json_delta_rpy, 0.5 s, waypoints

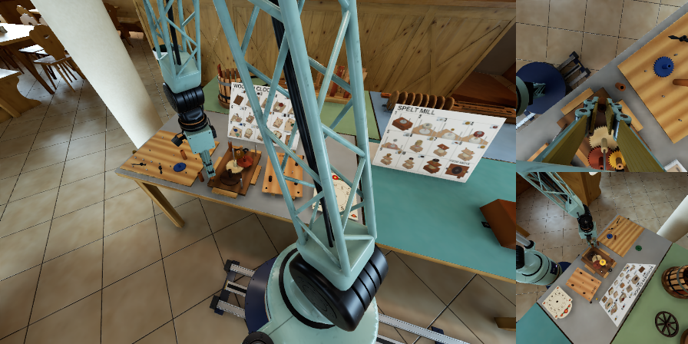R 575 114 92, 0 0 -100, 100 -3 0, 18. Base. Head -30 50. Camera 47 172 671, 55 -32 -77, -50 -87 0

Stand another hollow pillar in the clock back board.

{"arm": {"position": {"x": 0.1, "y": -0.2, "z": -27.9}, "rotation": {"roll": -0.1, "pitch": -0.4, "yaw": 0.0}, "grip": 0.05}}
